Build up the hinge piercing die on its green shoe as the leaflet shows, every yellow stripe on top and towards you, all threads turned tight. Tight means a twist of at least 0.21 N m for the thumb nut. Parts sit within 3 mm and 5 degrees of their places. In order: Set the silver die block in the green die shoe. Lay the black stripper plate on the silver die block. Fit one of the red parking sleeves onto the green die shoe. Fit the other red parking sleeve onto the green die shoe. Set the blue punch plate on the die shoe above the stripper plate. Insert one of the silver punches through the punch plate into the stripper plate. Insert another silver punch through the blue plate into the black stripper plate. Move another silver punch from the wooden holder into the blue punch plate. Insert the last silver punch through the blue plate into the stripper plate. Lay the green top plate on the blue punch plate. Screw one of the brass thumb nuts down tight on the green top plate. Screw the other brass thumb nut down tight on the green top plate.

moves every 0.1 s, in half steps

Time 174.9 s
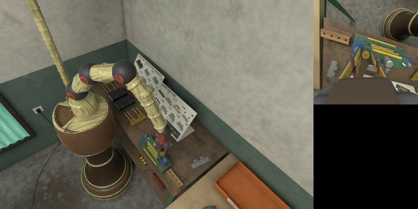C549 R517794403500600500411500545035e466635423

R496498500500382500500
R496496502500384500500
R498496502500384500500
R498496500500384500500
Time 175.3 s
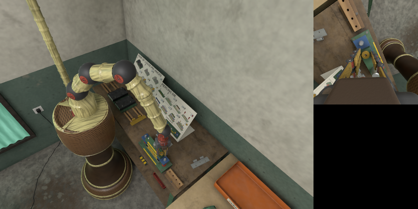C549 R517794403499600500406499467035e466635423

R498496500500382500500
R498496500500382500500
R498496500500382500500
R498496500500382500500
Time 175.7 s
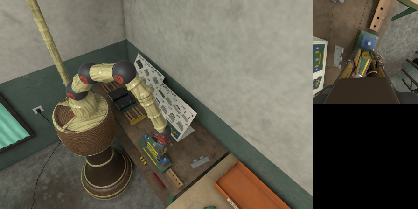C549 R517794403499600500451500413035e466635423

R496496502500382500500
R496496502500384498500
R496496502500384498500
R498496500500384500500
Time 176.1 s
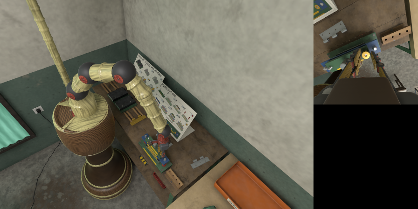C549 R517794403499600501538501408035e466635423

R498496500498382500500
R498498500500382500500
R496496502500382500500
R498496500500382500500
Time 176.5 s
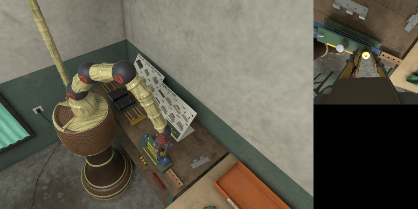C549 R517794403499600500594501465035e466635423

R498496502500382498500
R498496502500384500500
R496496500500384500500
R498496500500386500500
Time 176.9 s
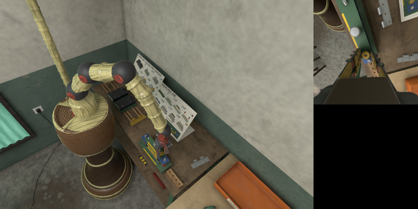C549 R517794403499600500594501534035e466635424

R496496500500404500500
R498496502500430500500
R496496502500462498500
Re514502498
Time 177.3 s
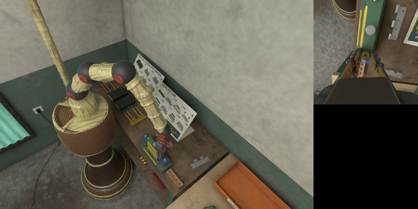C549 R517794403499600500564500577035e466635424

R496496500500498500500
R498498500500500500465
hold
hold
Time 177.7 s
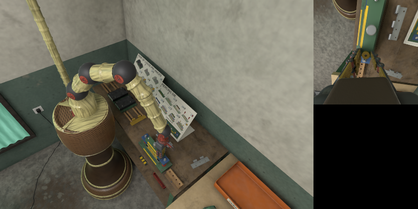C549 R517794403499600500564500577035e466635423

hold
hold
hold
hold
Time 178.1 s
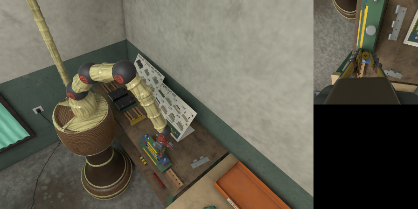C549 R517794403499600500564500577026e466635424

hold
R496496500500504500500
R496496500500524500500
R496496500500548500500
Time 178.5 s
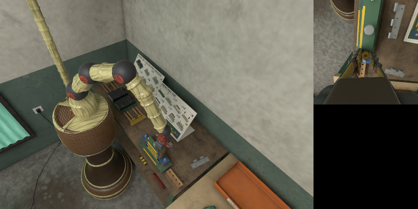C549 R517794403500600500571500570025e466635423

R496496500500578500500
R496496500500602500500
R496496500500616500500
R496496500500618500500
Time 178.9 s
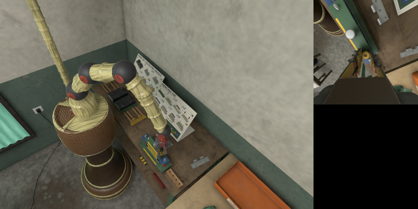C549 R517794403499600500598500518025e466635424

R496496500500618500500
R496496500500618500500
R496496500500618500500
R496496500500618500500
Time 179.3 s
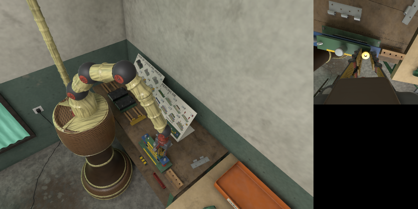C549 R517794403499600500575501434025e466635424

R496496502500620500500
R496496502500620500500
R496496502500618500500
R496496502500618500500
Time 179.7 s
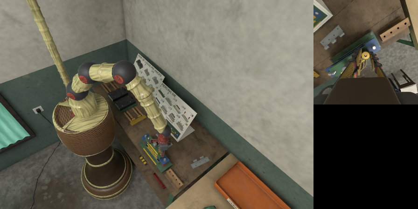C549 R517794403499600500503500400025e466635424

R496496502500618500500
R496496502500618500500
R496496502500616500500
R496496502500616500500
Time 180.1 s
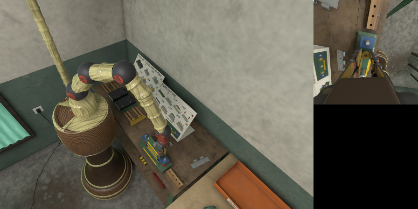C549 R517794403499600500430500429025e466636424

R496496502500618500500
R496496502500618500500
R498496502500618500500
R498496502500618500500
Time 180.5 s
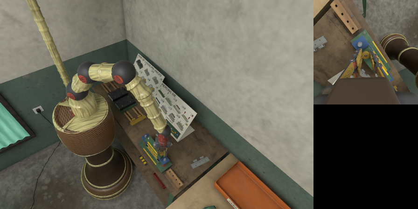C549 R517795403499600501400499492025e466636424

R498496502500618500500
R498496502500616500500
R498496502500616500500
R498496502500618500500
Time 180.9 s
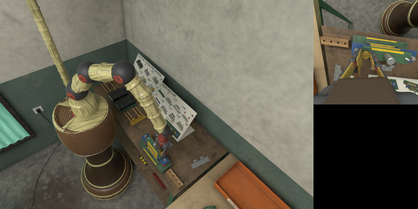C549 R517795403499600500426499567025e465636424

R498496500500618500500
R498496500500614500500
R498496500500594500500
R498496500500570500510
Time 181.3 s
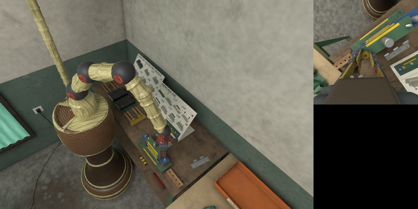C549 R517795403499600500498500600025e465636424

R498496500500540500509
hold
hold
hold
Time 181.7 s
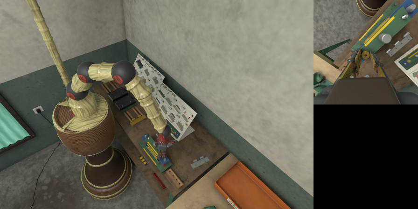C549 R517795403499600500510500600034e465636424

R496496502
hold
hold
hold
hold
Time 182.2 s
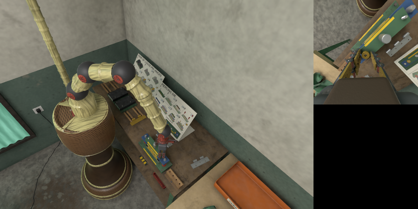C549 R517794403499600500509500600035e465636424

R496496500500478500500
R496496500500452500500
R498496500500420500500
R498496502500398500500
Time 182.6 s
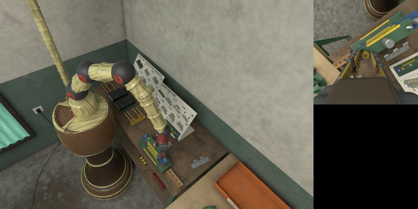C549 R517794403499600500480499598035e465636424

R498496502500386500500
R496496502500382500500
R498496500500382500500
R498496500500382500500
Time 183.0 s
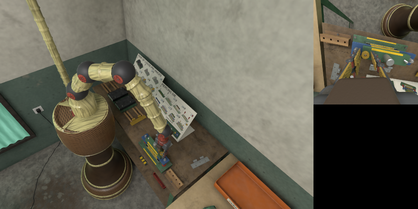C549 R517794403499600500416499554035e465636424

R498496500500382500500
R496496500500382500500
R496496500500384500500
R498496500500384500500
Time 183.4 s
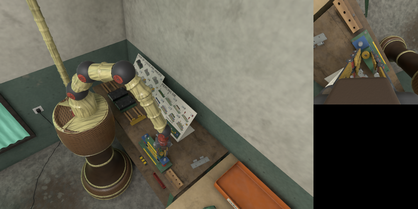C549 R517794403499600500403499476035e465636424

R498496502500382500500
R498496502500382500500
R496498502500382500500
R496498500500384500500
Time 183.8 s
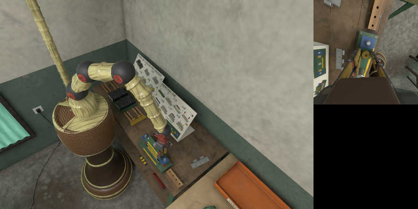C549 R517794403499600500451500413035e465636424

R496498500500384500500
R498496500500384500500
R496496502500382500500
R496496502500382500500
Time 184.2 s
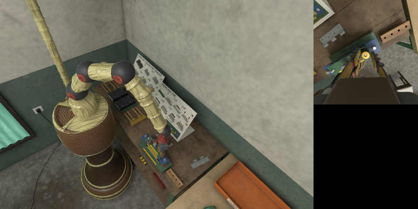C549 R517794403499600500529500404035e465636424

R496496502500382500500
R498496500500382500500
R498496500500384500500
R498498500500384500500
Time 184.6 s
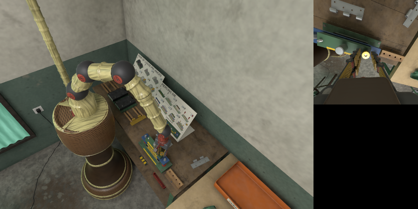C549 R517794403499600500589501455035e465636424

R498496502500382500500
R498496502500382500500
R498496500500382498500
R496496500500386498500
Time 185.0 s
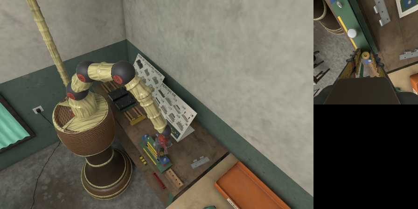C549 R517795403499600500597501525035e465636424

R496496500500406500500
R496496502500430500500
R498496502500462500500
hold
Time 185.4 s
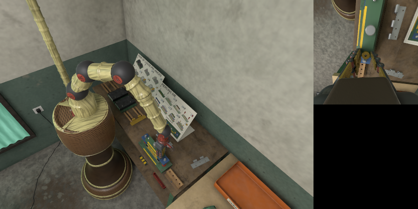C549 R517795403499600500565500576035e465636424

hold
R498496500500500500465
hold
hold
hold
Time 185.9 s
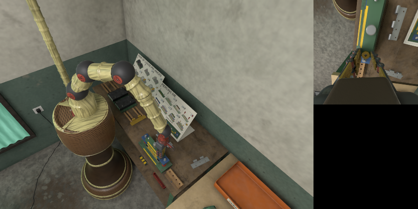C549 R517794403499600500564500577035e465636424

hold
hold
hold
hold
hold
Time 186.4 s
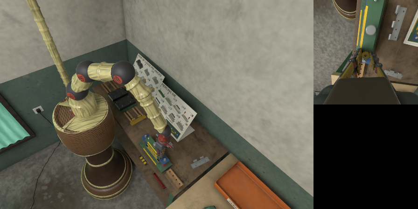C549 R517794403499600500564500577026e465636424

hold
hold
hold
R496496500500504500500
